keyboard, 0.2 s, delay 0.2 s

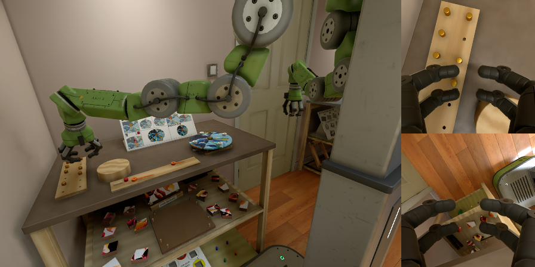R 506 286 1004, 0 100 0, 1 0 -100, 30, tips 18 -23 131, 18 23 131, -18 23 131, -18 -23 131. L -474 298 627, -29 90 33, 73 -1 68, 23, tips 19 19 130, 18 -19 131, -18 -19 130, -18 19 131. Base. Camera 1211, -2 34 94, 100 5 0

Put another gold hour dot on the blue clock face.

L> a3 f11 s2
